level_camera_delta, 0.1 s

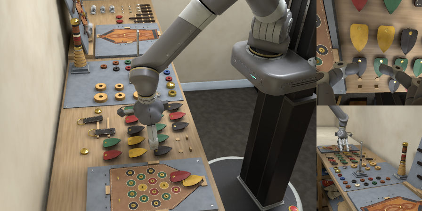R -10 804 920, 8 99 8, -15 -6 99, 41, tips 0 -33 158, 30 125 157, 0 31 160, -30 123 159. Base. Camera 861, 1 59 81, 100 -2 0

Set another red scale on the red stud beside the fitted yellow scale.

R475500545498500503501t500500499i500501499m500500500r500502498 B500500500
